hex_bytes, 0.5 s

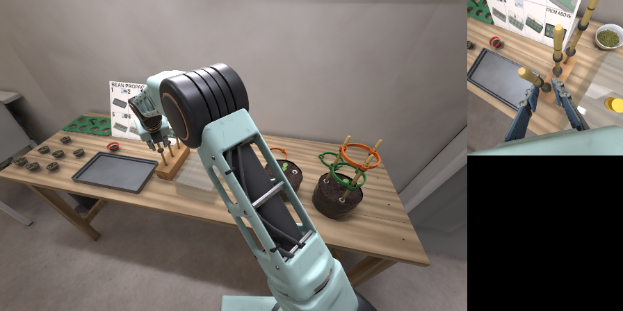R -306 512 606, -22 87 43, 88 -1 47, 34. Base. Camera 690, 0 69 73, 100 0 0

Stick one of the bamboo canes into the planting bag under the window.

8337F983780A804806C0D800800800
